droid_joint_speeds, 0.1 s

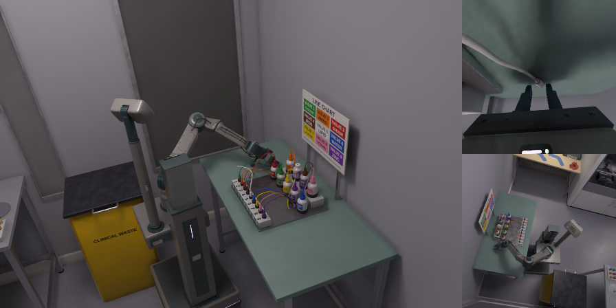R joints 48 59 -69 106 114 48 94, 43 -655 28, 6 -70 -71, 100 8 1, 28. Torso joints 427. Base. Camera -1606 340 1295, 78 -33 -53, -44 -89 -9

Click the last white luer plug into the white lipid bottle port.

[0.00, 0.16, -0.05, -0.03, 0.12, 0.09, 0.01, 0.74, 0.001, 0.000, 0.000, 0.00]
